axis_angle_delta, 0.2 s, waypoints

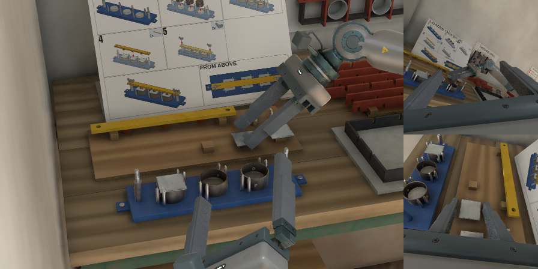R 715 -53 38, 30 69 -65, 92 -40 0, 55. L 436 193 190, 72 -67 14, -58 -50 64, 128. Base. Camera -111 658 740, 68 -49 -54, -60 -80 -1

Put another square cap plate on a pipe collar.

right position: 0.0 0.0 0.0; gripper: 4.1
left position: 0.0 0.0 0.0
base: 0.0 0.0 0.0
